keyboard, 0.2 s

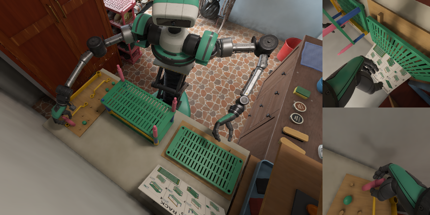R -578 901 380, 0 100 -1, -74 -1 -67, 28, tips 15 27 124, 23 70 125, 6 69 125, -10 40 65, -21 39 59. L 336 807 232, -2 19 -98, 94 -33 -8, 34, tips 15 -23 125, 21 -71 125, 4 -71 125, -12 -72 122, -27 -74 109. Base. Camera 1820, 1 89 46, 100 -1 0

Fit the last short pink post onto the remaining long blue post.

R> f1 s1 z2 thumb 1 -1 -1 index 1 -1 0 L> x1
